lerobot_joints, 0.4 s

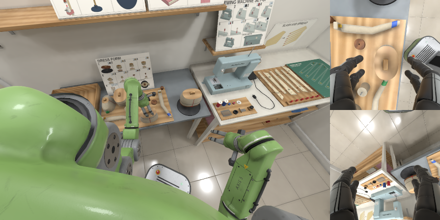R joints -5 -54 67 116 127 137 42, 371 -181 1028, 38 0 -93, 0 100 0, 126, tips 18 -74 147, 18 74 147, -18 74 147, -18 -74 147. L joints 24 -12 36 93 67 -142 75, 453 310 910, 19 -13 -97, -77 -63 -7, 99, tips 19 58 147, 18 -57 147, -18 -58 147, -18 58 147. Torso joints 764. Base. Camera 94 27 1596, 48 21 -85, 40 -92 0
{"right_j1.pos": -4.6, "right_j2.pos": -54.0, "right_j3.pos": 67.3, "right_j4.pos": 116.1, "right_j5.pos": 126.5, "right_j6.pos": 137.1, "right_j7.pos": 42.0, "right_grip.pos": 100, "right_thumb_x.pos": 18.4, "right_thumb_y.pos": -73.9, "right_thumb_z.pos": 146.7, "right_index_x.pos": 18.4, "right_index_y.pos": 73.7, "right_index_z.pos": 146.7, "right_middle_x.pos": -18.4, "right_middle_y.pos": 73.7, "right_middle_z.pos": 146.7, "right_ring_x.pos": -18.4, "right_ring_y.pos": -73.7, "right_ring_z.pos": 146.7, "left_j1.pos": 23.9, "left_j2.pos": -11.6, "left_j3.pos": 35.9, "left_j4.pos": 93.1, "left_j5.pos": 67.4, "left_j6.pos": -142.1, "left_j7.pos": 75.1, "left_grip.pos": 79, "left_thumb_x.pos": 18.5, "left_thumb_y.pos": 57.6, "left_thumb_z.pos": 146.9, "left_index_x.pos": 18.4, "left_index_y.pos": -57.5, "left_index_z.pos": 146.7, "left_middle_x.pos": -18.4, "left_middle_y.pos": -57.6, "left_middle_z.pos": 146.6, "left_ring_x.pos": -18.4, "left_ring_y.pos": 57.5, "left_ring_z.pos": 146.6, "t1.pos": 763.8, "forward.pos": 0.0, "left.pos": 0.0, "turn_left.pos": 0.0}

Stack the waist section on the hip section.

{"right_j1.pos": -4.7, "right_j2.pos": -54.0, "right_j3.pos": 67.3, "right_j4.pos": 116.1, "right_j5.pos": 126.5, "right_j6.pos": 137.0, "right_j7.pos": 42.0, "right_grip.pos": 100, "right_thumb_x.pos": 18.4, "right_thumb_y.pos": -73.8, "right_thumb_z.pos": 146.7, "right_index_x.pos": 18.4, "right_index_y.pos": 73.6, "right_index_z.pos": 146.7, "right_middle_x.pos": -18.4, "right_middle_y.pos": 73.6, "right_middle_z.pos": 146.7, "right_ring_x.pos": -18.4, "right_ring_y.pos": -73.6, "right_ring_z.pos": 146.7, "left_j1.pos": 29.0, "left_j2.pos": -11.3, "left_j3.pos": 35.8, "left_j4.pos": 89.4, "left_j5.pos": 71.1, "left_j6.pos": -144.3, "left_j7.pos": 72.7, "left_grip.pos": 79, "left_thumb_x.pos": 18.5, "left_thumb_y.pos": 57.1, "left_thumb_z.pos": 147.2, "left_index_x.pos": 18.4, "left_index_y.pos": -57.8, "left_index_z.pos": 146.7, "left_middle_x.pos": -18.4, "left_middle_y.pos": -57.5, "left_middle_z.pos": 146.5, "left_ring_x.pos": -18.4, "left_ring_y.pos": 57.8, "left_ring_z.pos": 146.5, "t1.pos": 763.8, "forward.pos": 0.0, "left.pos": 0.0, "turn_left.pos": 0.0}
